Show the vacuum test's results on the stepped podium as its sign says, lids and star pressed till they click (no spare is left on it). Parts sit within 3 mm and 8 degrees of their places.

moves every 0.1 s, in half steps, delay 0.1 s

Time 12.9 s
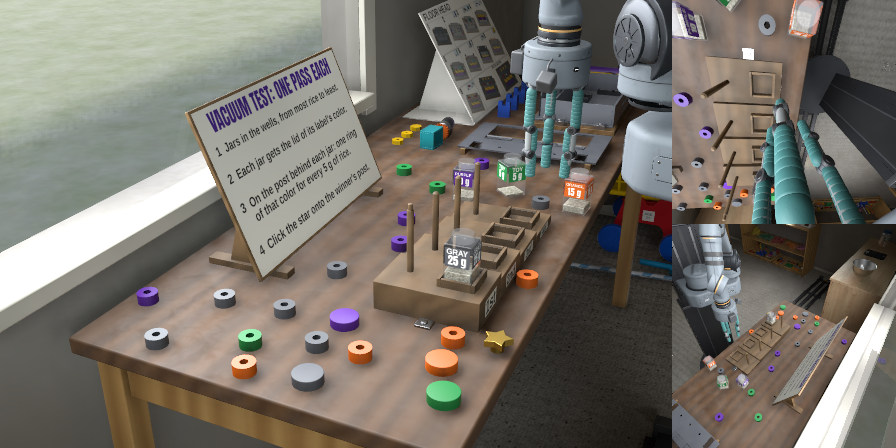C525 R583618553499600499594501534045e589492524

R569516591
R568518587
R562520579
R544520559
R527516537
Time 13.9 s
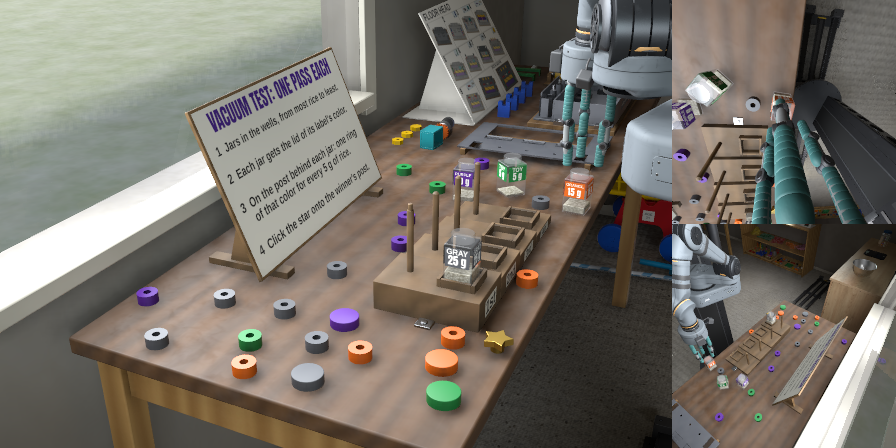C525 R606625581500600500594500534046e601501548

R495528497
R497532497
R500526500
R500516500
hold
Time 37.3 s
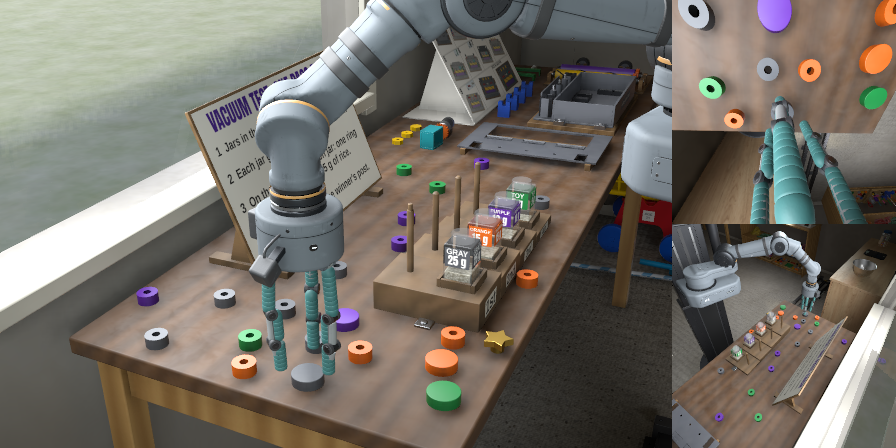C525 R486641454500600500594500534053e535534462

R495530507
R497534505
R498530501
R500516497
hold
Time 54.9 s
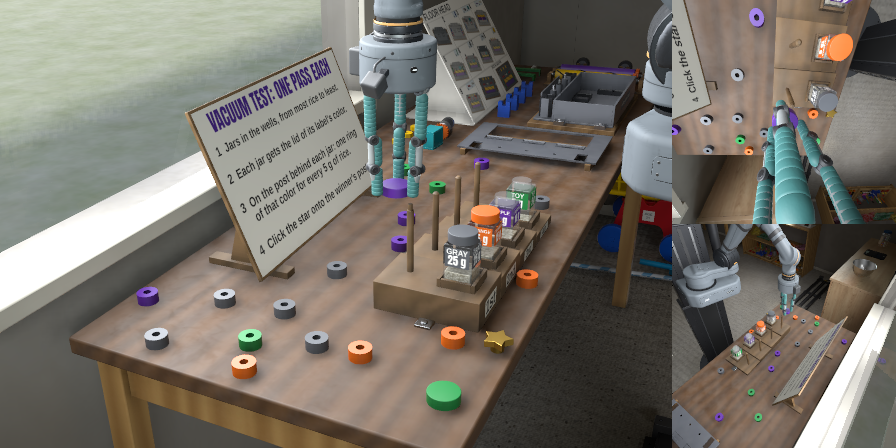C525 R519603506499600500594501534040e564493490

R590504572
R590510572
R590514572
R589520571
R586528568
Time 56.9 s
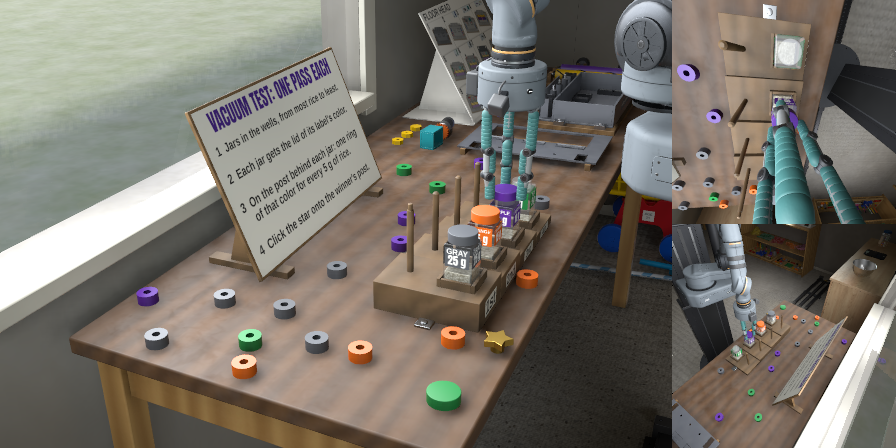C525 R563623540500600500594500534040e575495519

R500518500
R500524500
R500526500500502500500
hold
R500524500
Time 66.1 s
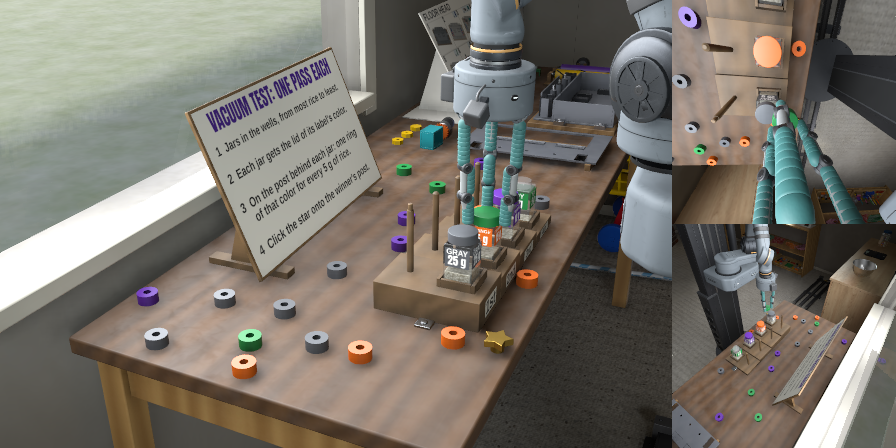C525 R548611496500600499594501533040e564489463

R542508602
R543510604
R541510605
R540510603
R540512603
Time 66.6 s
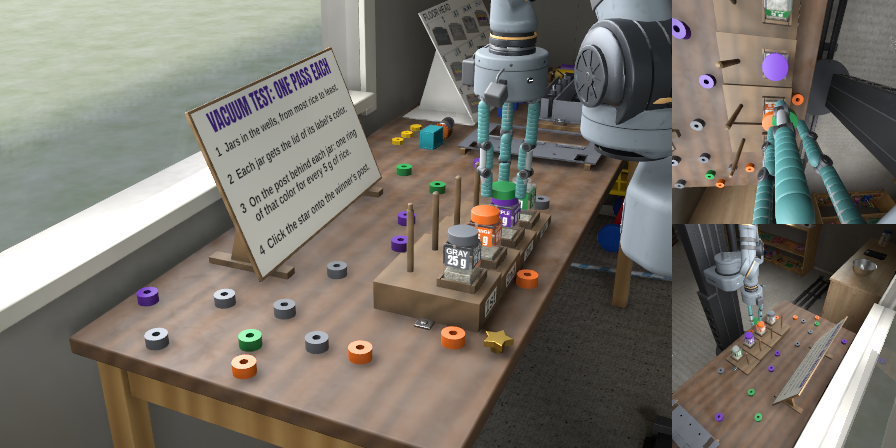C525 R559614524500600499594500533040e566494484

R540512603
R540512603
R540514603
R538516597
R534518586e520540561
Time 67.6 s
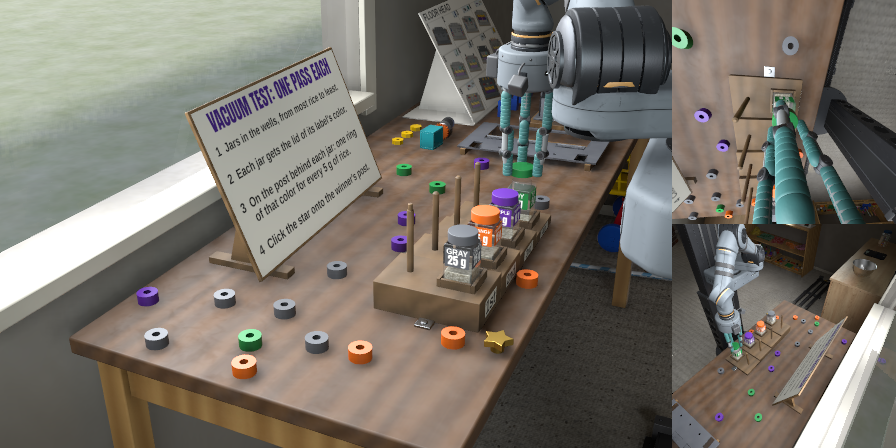C525 R575622562500600500594500533040e573509517

hold
R502510499
R503520496
R502522499
R500520500
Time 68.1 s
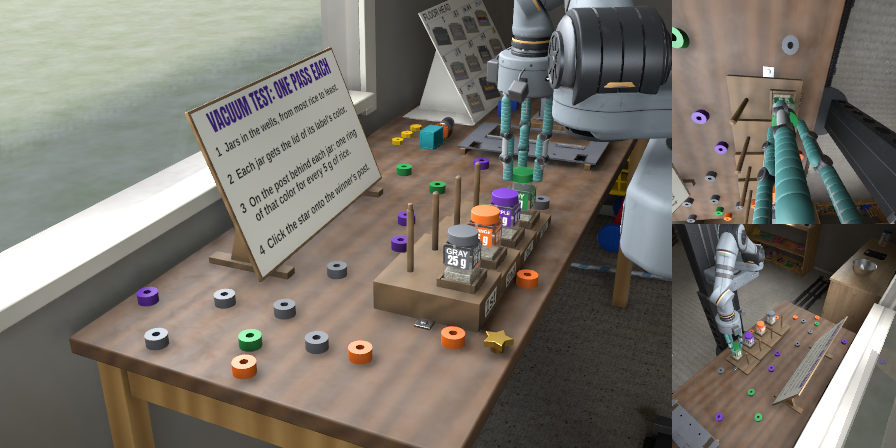C525 R575624562500600500594500533040e573510518

R500518500
R500518500
R500520500
R500526500
R500526500
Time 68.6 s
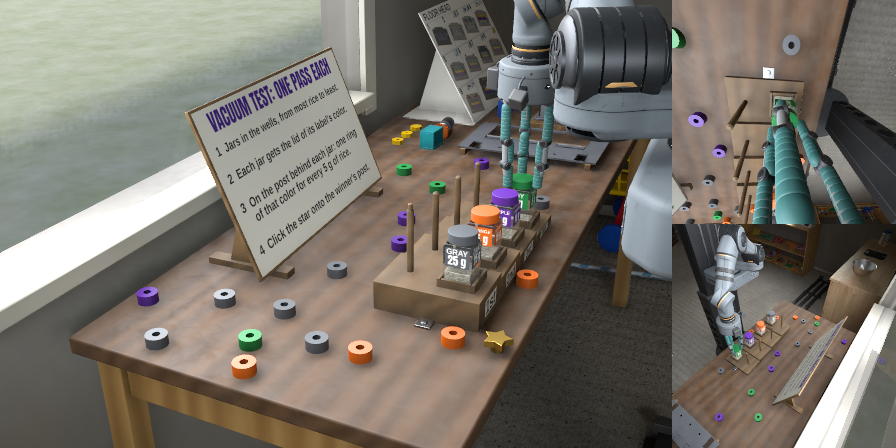C525 R575627562500600500594500533040e573512519

hold
hold
R500512500
R500502500500500500512
R500500500
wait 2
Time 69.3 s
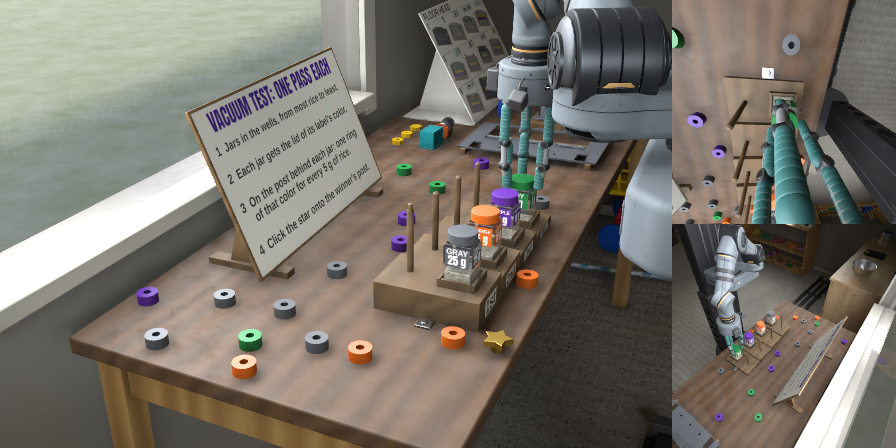C525 R575627562500600500594500533048e573512519

R498496501
R498484501
R502470504
R511464515
R521468530500500500491
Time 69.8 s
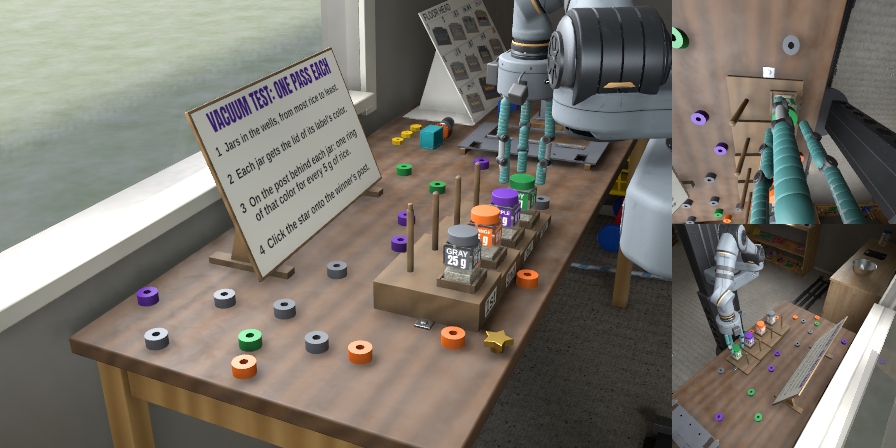C525 R575624562500600500594500533053e573510517

R534484557
R545506576
R549532581
R545550572
R534568553
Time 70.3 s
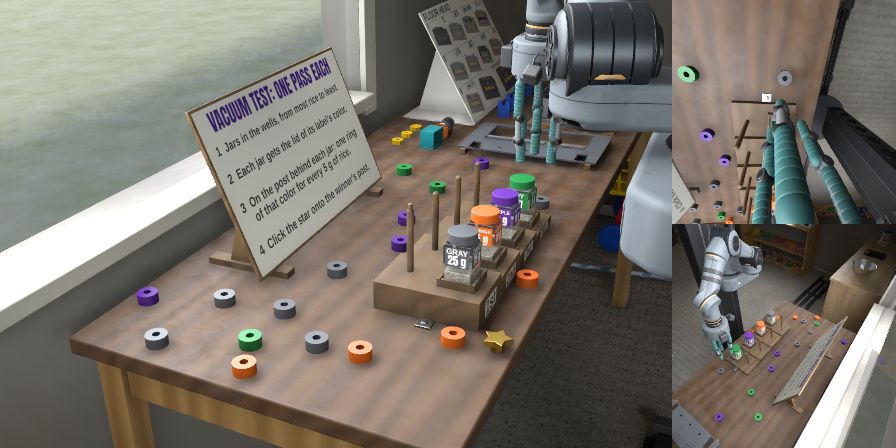C525 R585622577500600500594500533044e579514529

R521580534
R509570518
R503548507
R500522500
hold
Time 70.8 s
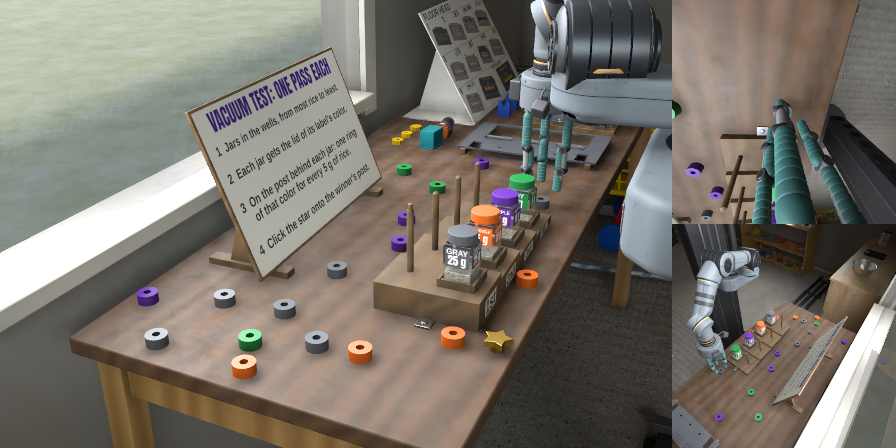C525 R590639586500600499594500533044e583528540

R499500498500500500500
hold
hold
R500510500
R501520502e499522498
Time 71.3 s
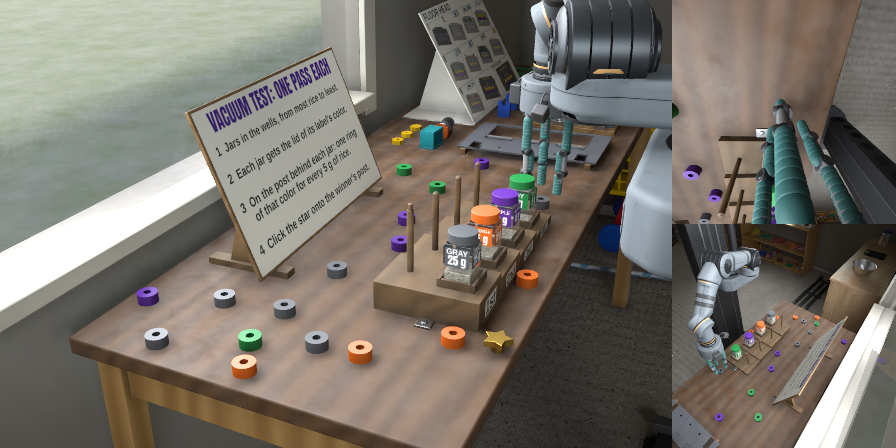C525 R590640586500600500594500533044e583529540

R501526502e500524500
R500526500
R500524500
R501520502
R500512500
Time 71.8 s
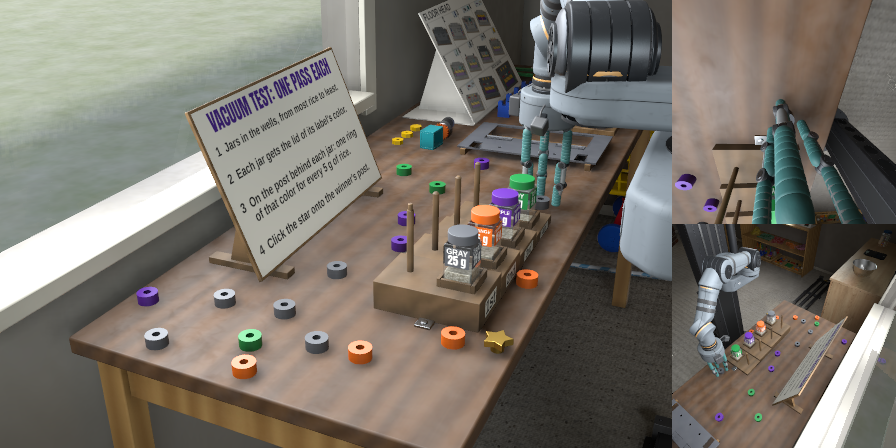C525 R590646586500600500594500533043e584534541

hold
hold
R500500500500500500480
hold
hold
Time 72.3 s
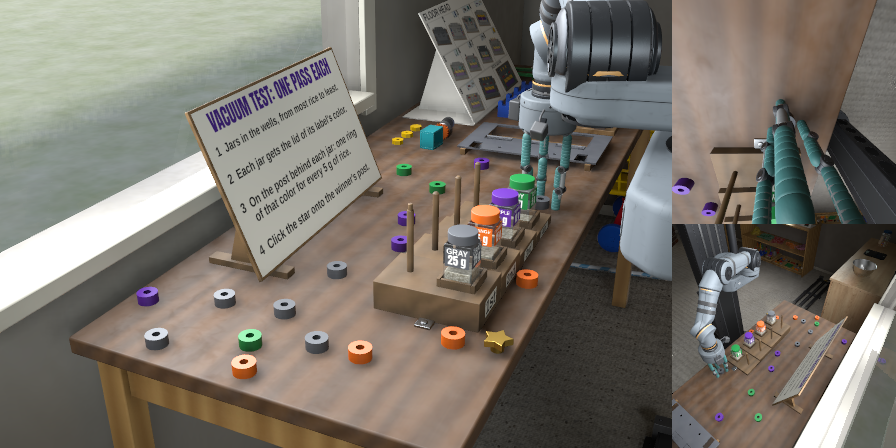C525 R590648586500600500594500533042e584535542

hold
hold
hold
hold
R500500500500500500493
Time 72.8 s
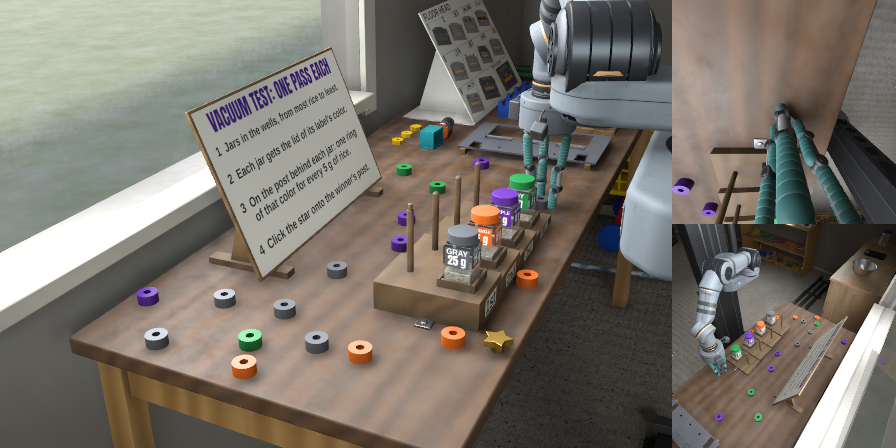C525 R590648586500600500594500533029e584535542

R500496500500500500504
R500480500
R498460496
R490432487
R479412475
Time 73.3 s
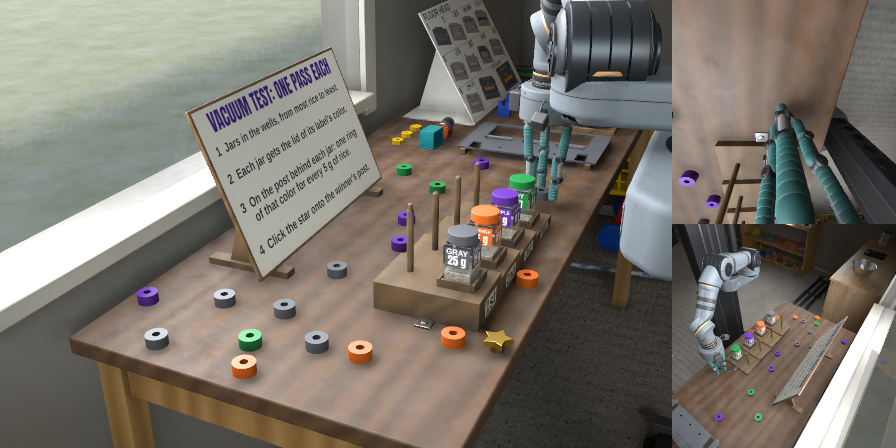C525 R590642585500600500594500533029e583532540

R467410458
R455420444
R444432434
R439444427
R436454422
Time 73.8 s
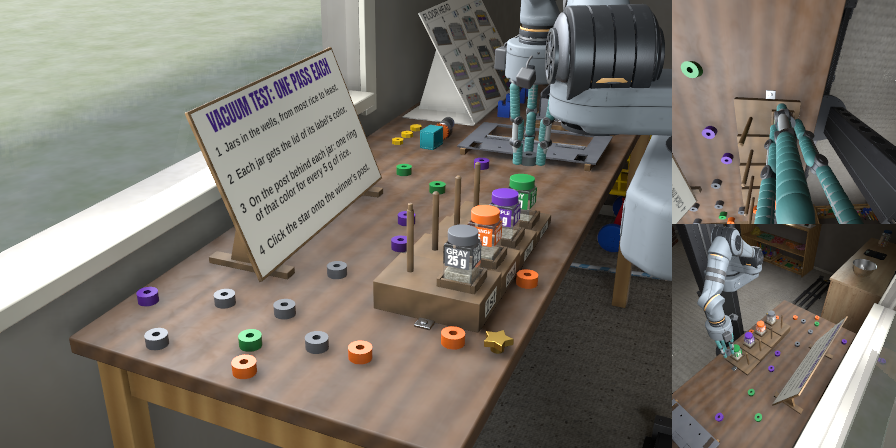C525 R578620572500600501594500533029e576513525

R433462419
R431470416
R431476416
R429480416
R429482416
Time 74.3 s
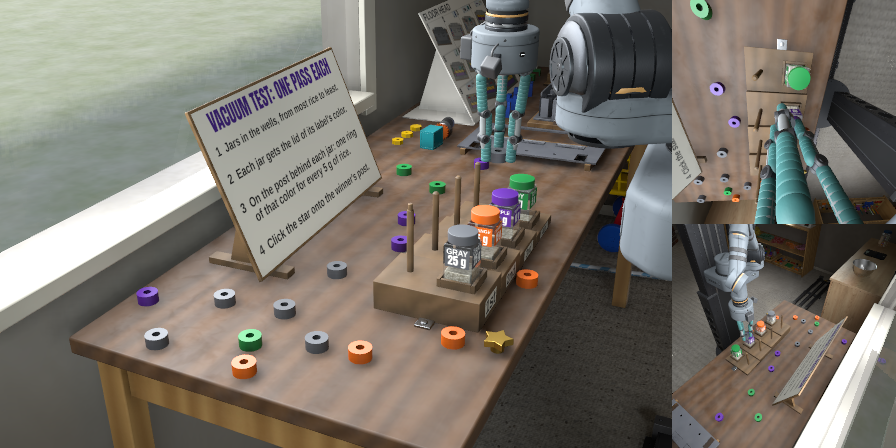C525 R560611550500600501594500533029e566501505

R428484415
R429484416
R431486416
R431488416e474490432
R429488416e477494433
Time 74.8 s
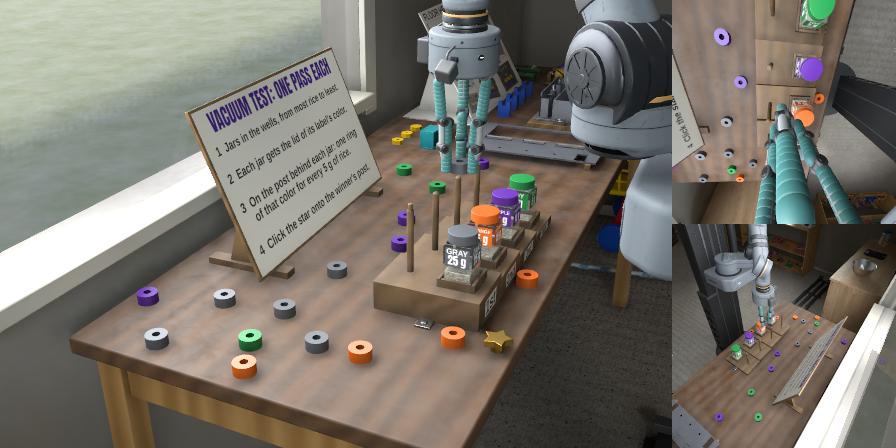C525 R541607527500600501594500533029e558495486

R431488416
R433492421
R440498431
R462506452
R483512477
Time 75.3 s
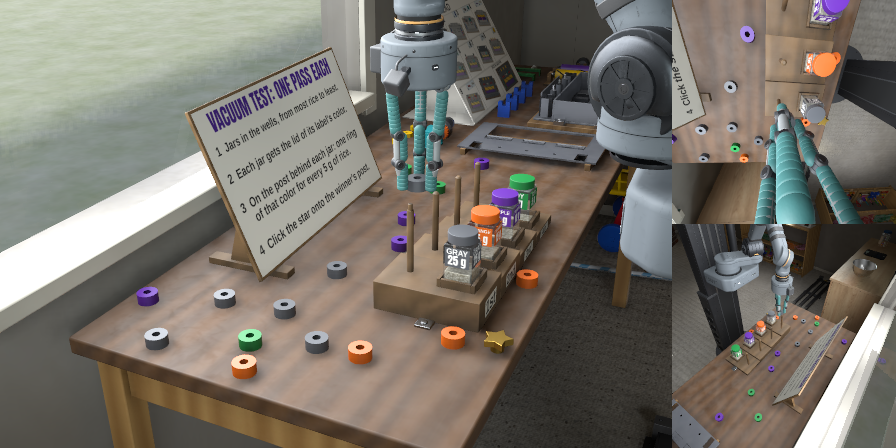C525 R524605507500600501594499533029e552493470

R495510494
hold
hold
R500500500
hold
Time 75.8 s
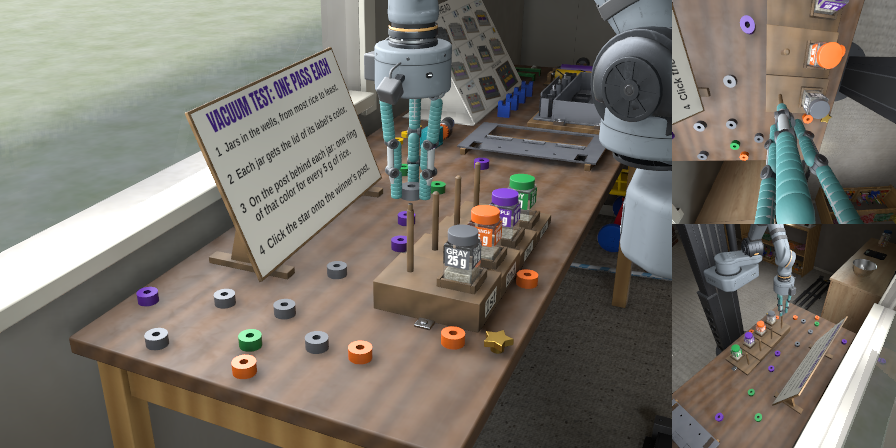C525 R523606505500600500594500533029e551494469

R499510503
R500518504
R500522504
R501520502
R500518500
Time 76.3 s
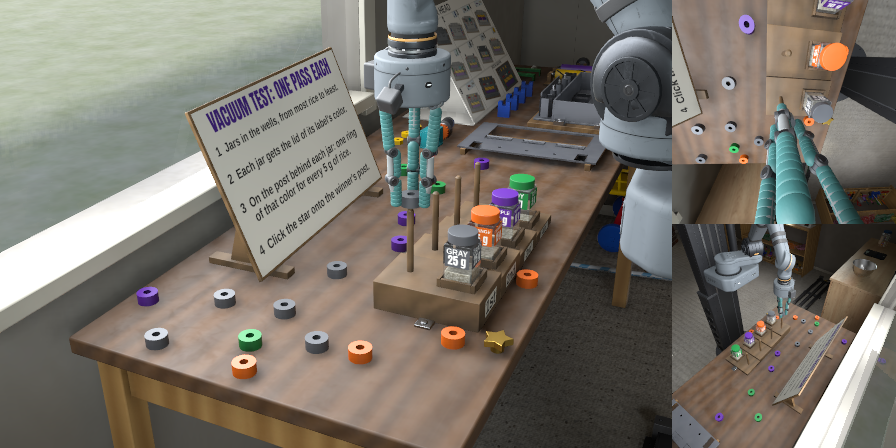C525 R522610506500600500594500533029e550495471

R500516500
R500510500
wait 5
R501498502
hold
hold
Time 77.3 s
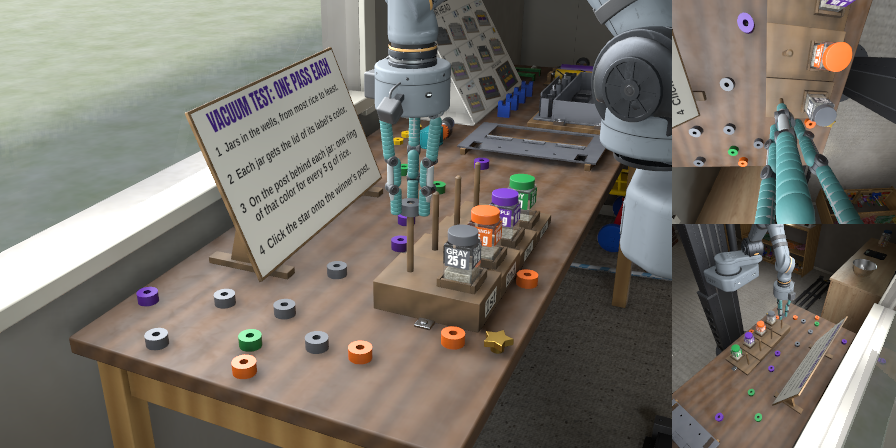C525 R522613505500600500594500533029e549497472

R501518502
R501538502
R501562502
R501576502
R501578502
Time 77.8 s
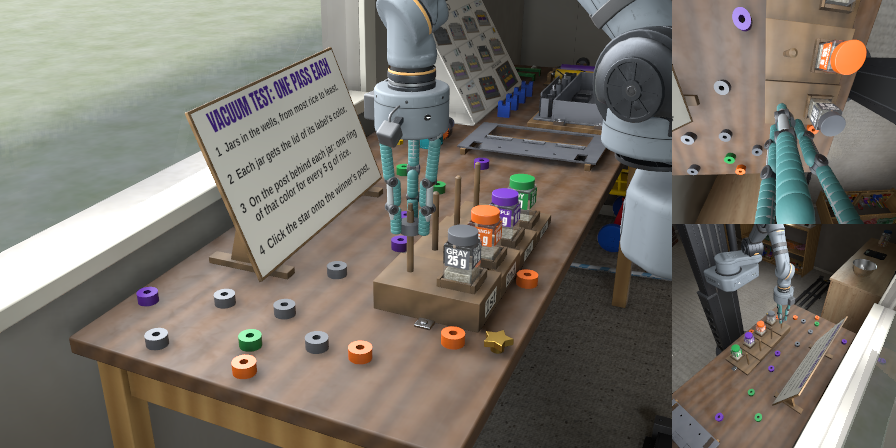C525 R522622505500600500594500533029e546501476

R501570502
R501548502
R501526502500500500513
R501510502
hold
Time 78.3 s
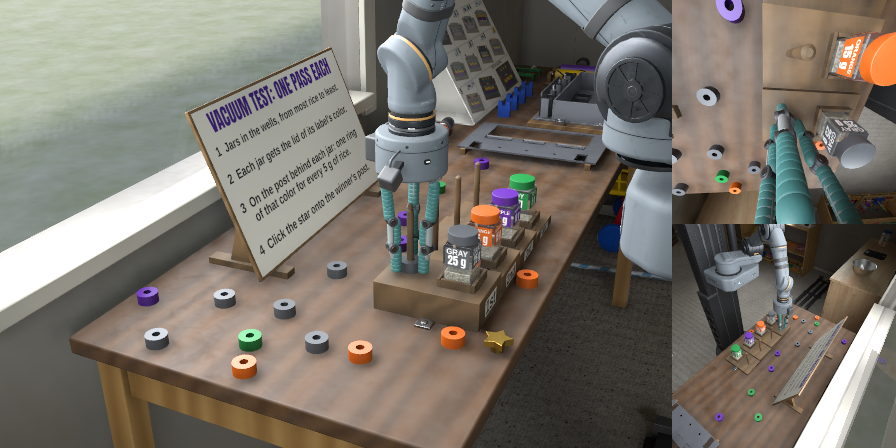C525 R522636506500600499594500533031e541510482

hold
hold
hold
R500498500
R500482500e509490487
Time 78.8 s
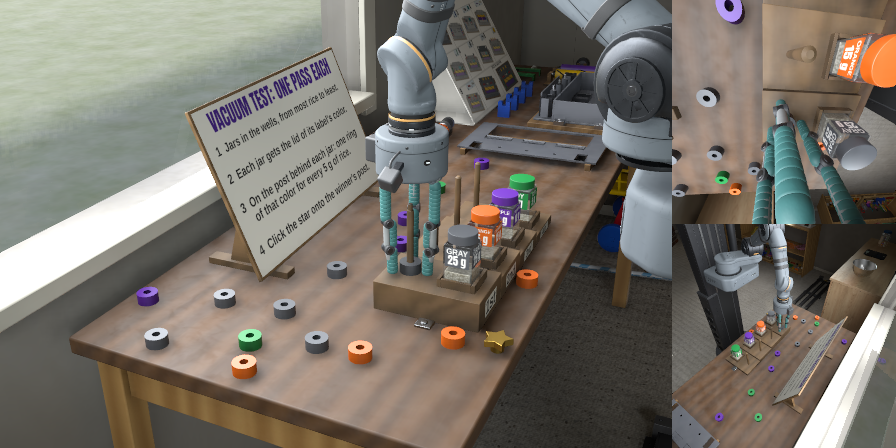C525 R522636506500600500594500533043e541511482

R500462500
R500430500
R500406500
R498396501500500500500
R496394502
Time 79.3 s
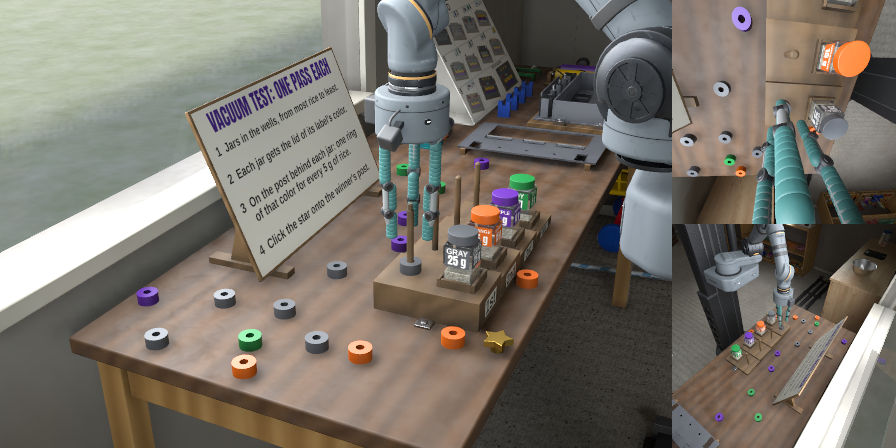C525 R522619506500600500594500533043e546502476

R491398504
R486412509
R480450514
R474492519
R461534530
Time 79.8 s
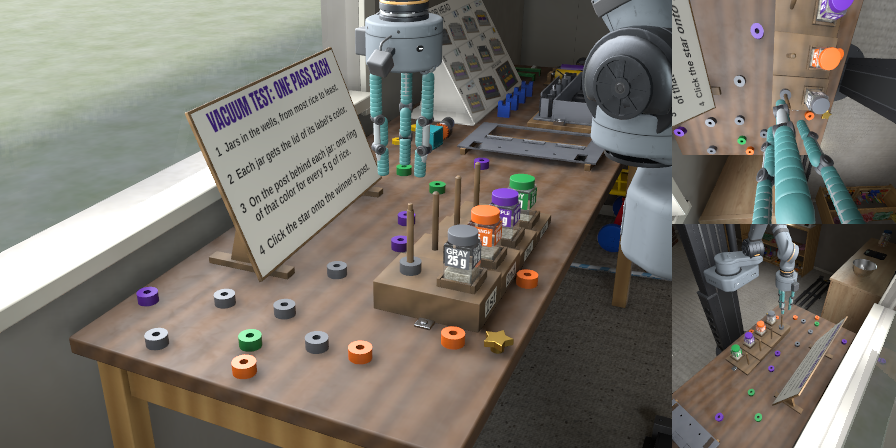C525 R519598508500600500594500533043e551492469

R449564538
R443578543
R441582544
R443584543e448576549
R446586541
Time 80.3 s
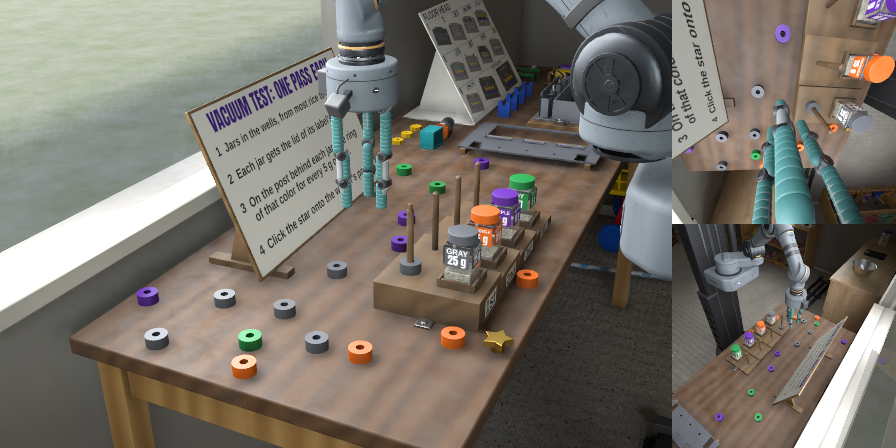C525 R505616519501600499594499533043e538504483

R452590534
R459590531
R473574522
R487550510
R495524503
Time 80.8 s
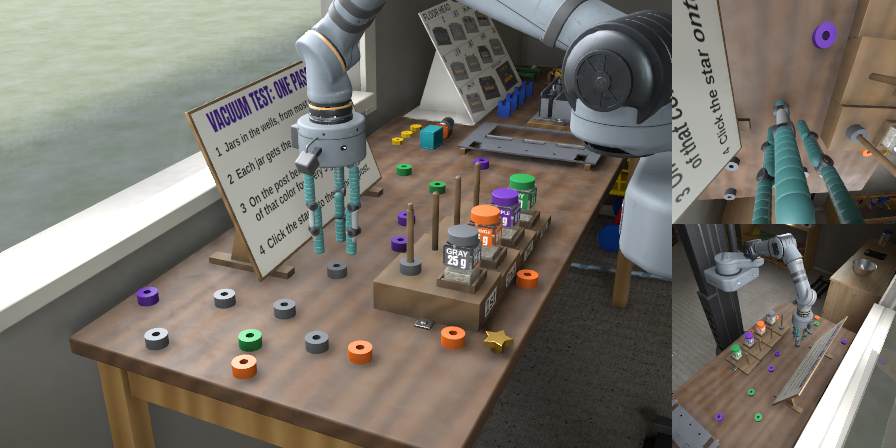C525 R495638526501600499594499533043e526524494

hold
hold
hold
R502510499
R504520498
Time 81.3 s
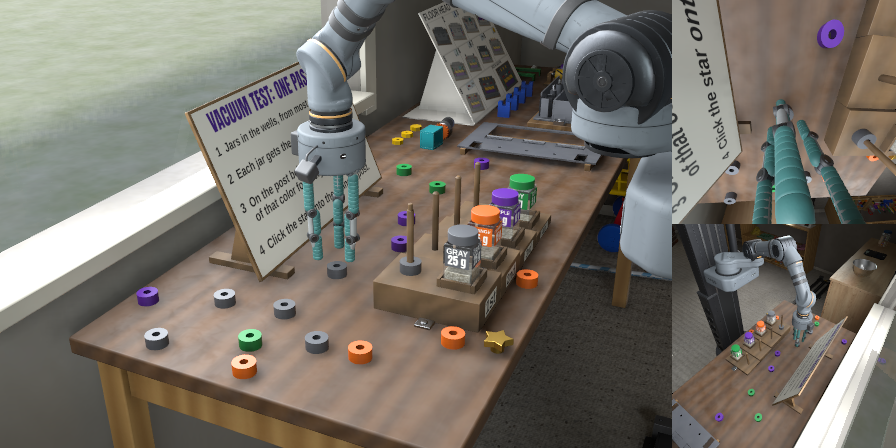C525 R495640526500600500594500533043e526526494

R502526499
R500526500
R500524500
R500520500
R500512500
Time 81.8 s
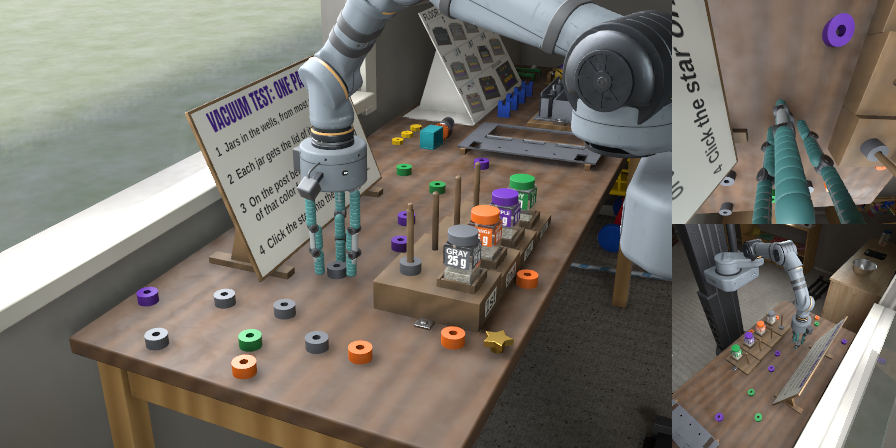C525 R495647526500600500594500533043e525530495

hold
hold
R500498500500500500481
hold
R500500500
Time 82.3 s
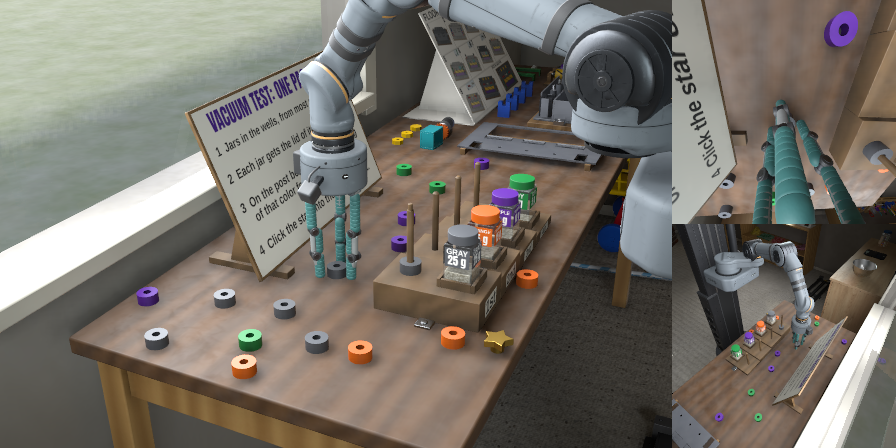C525 R495648526500600500594500533039e524532496

hold
hold
hold
R500498500500500500493
R500482500500500500504
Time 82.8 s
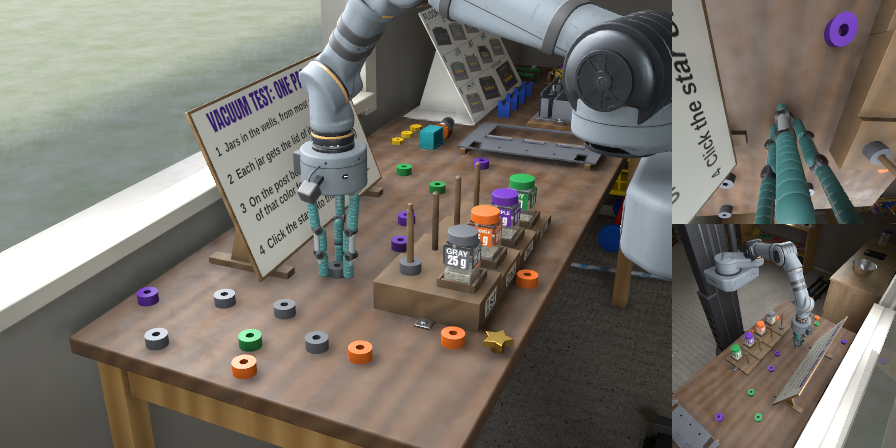C525 R495648526500600500594500533029e524531496

R502460499
R510430493
R518406487
R529398477
R539402470
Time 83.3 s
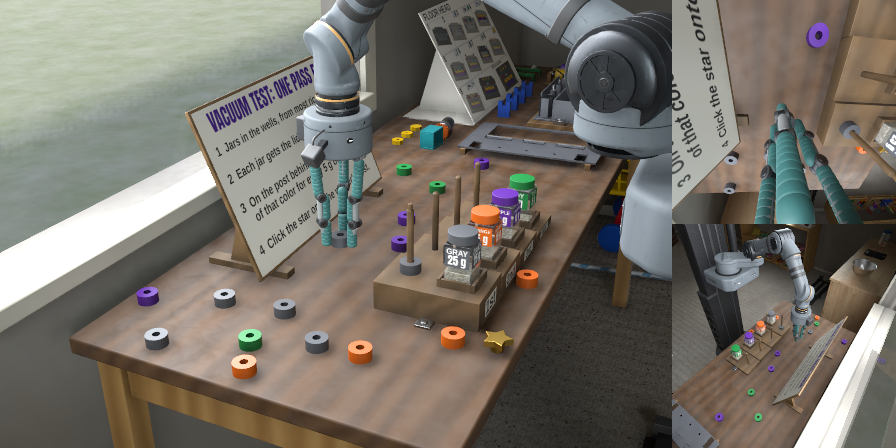C525 R498631524499600501594501533029e528520492

R550408461
R558416455
R565422451
R569432449
R565454451
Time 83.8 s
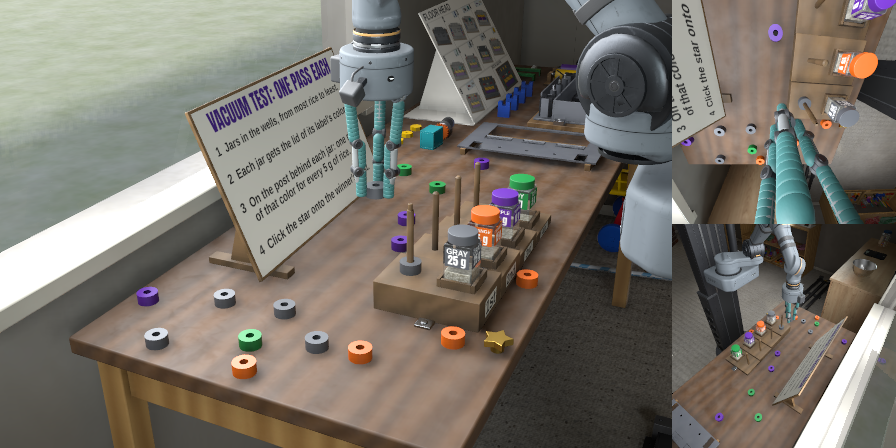C525 R512607513499600501594501533029e542499478

R555478458
R535506472e520496477
R516526488
R505522497
hold
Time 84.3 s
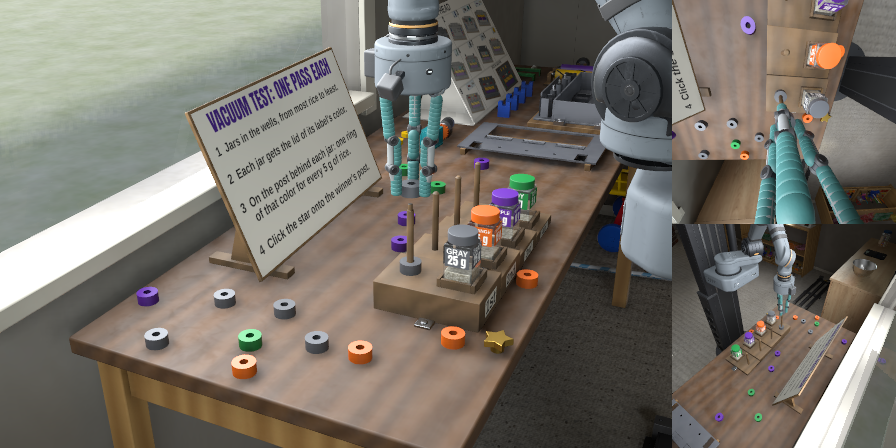C525 R523606505500600500594500533029e551494469

R500500500
hold
hold
hold
R499510503
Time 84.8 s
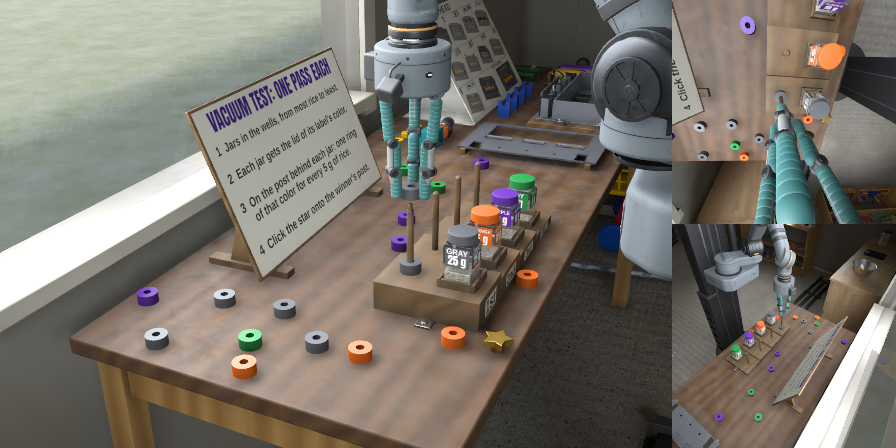C525 R522606505500600500594500533029e551494470

R499518503
R499522503
R500520500
R500518500
R500514500
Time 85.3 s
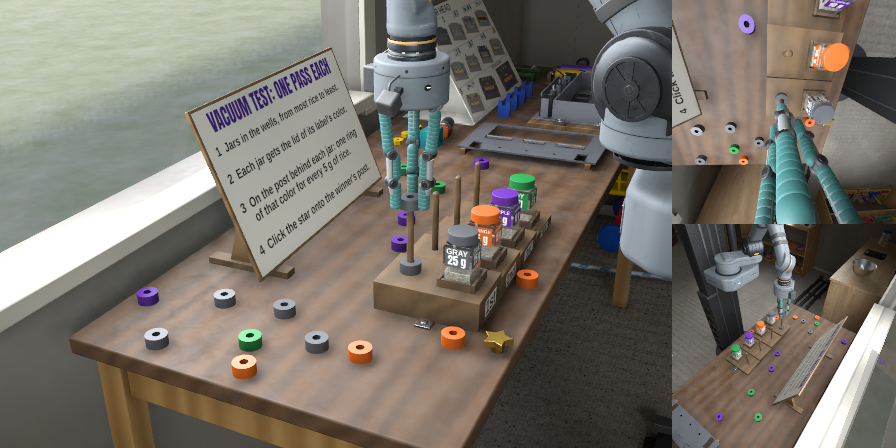C525 R522611506500600500594500533029e549496472

R500508500
R500508500
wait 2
R500502500
R499498498
R499502498
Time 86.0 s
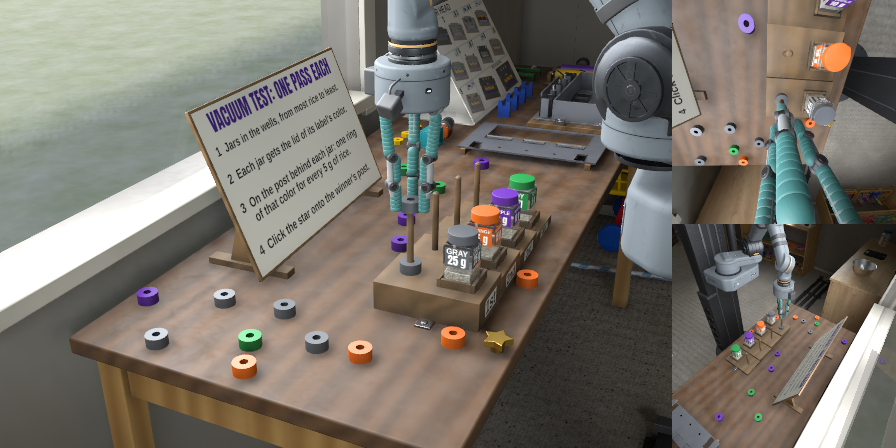C525 R522612506500600500594500533029e549496472

R500508500
hold
R500502500
hold
hold
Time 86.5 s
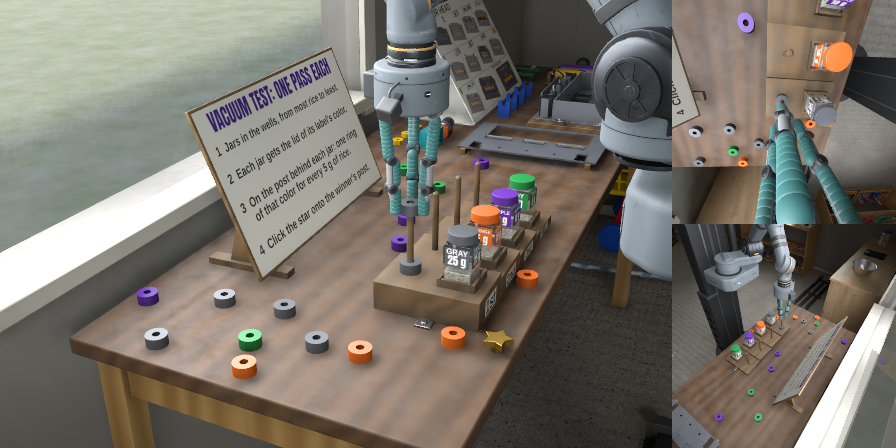C525 R522613506500600500594500533029e549497472

R500514500
R500530500
R500552500
R501566502
R501566502
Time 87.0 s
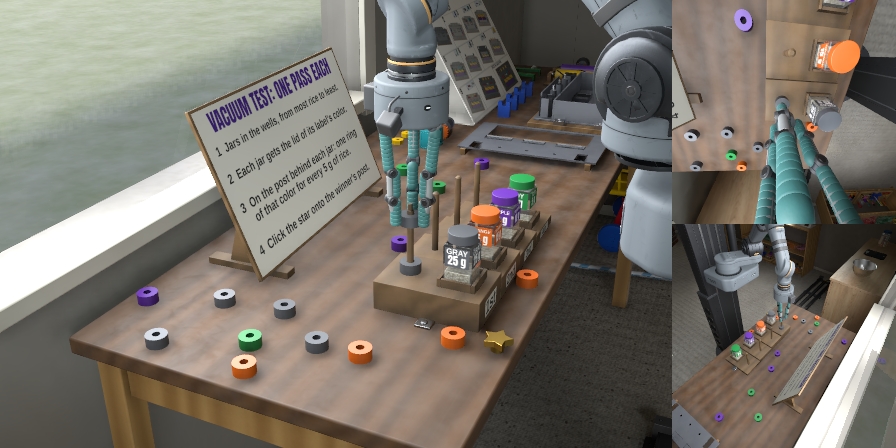C525 R522619505500600500594500533029e546500475

R501556502
R499536503
R499520503501500502514
R501508502
hold
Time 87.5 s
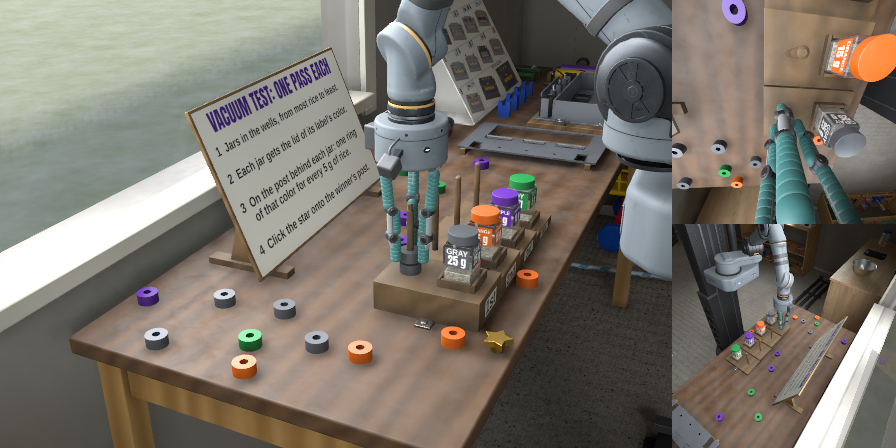C525 R522632506500600500594500533031e543508480

hold
R499496498
R499480498
R500460500
R500430500
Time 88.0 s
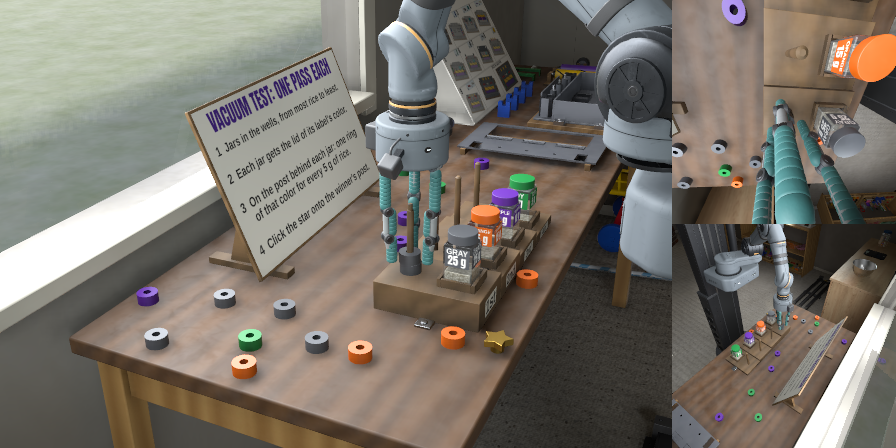C525 R522630505499600500594501533043e543507480

R496406497
R491398491
R487406486
R479444479
R468488471
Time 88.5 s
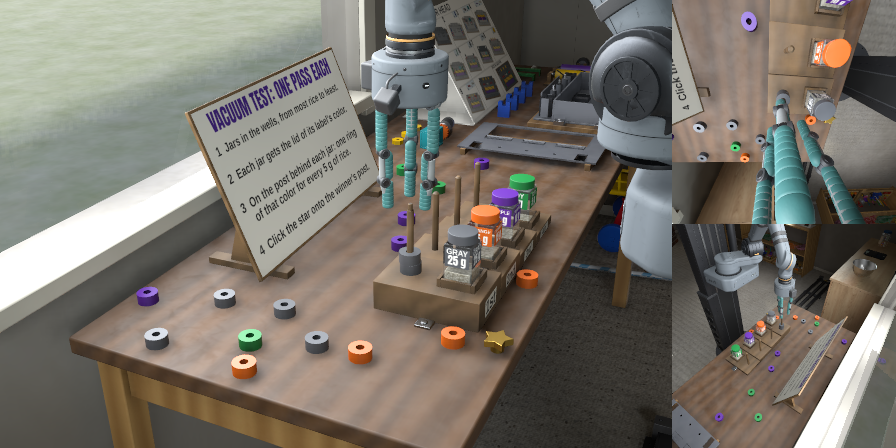C525 R521607504499600500594501533043e550494470

R453532458
R442558448e457538485
R437570442
R438570441
R437570442
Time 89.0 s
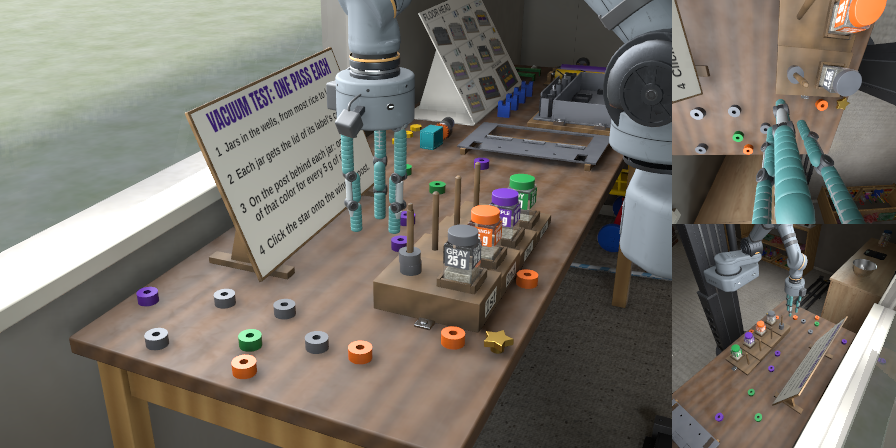C525 R508615493500600500594500533043e541500465

R435572442
R438574443
R442572448
R458558463
R474542477
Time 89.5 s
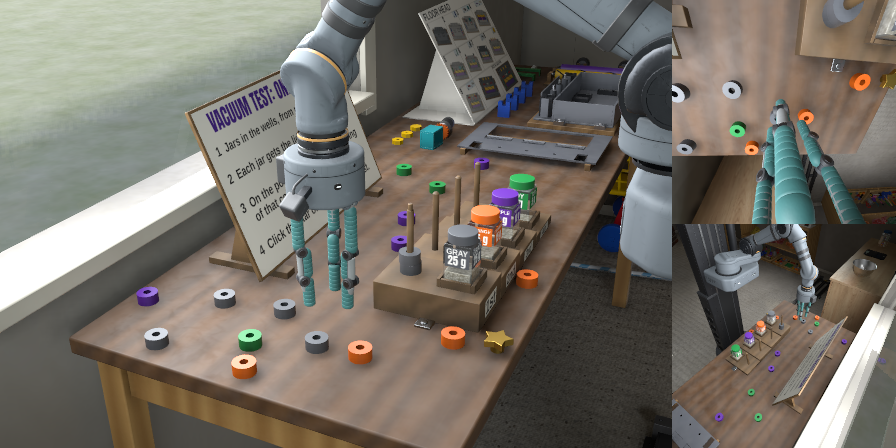C525 R492634477501600500594499533043e525515460

R489522490
hold
hold
hold
R498510501
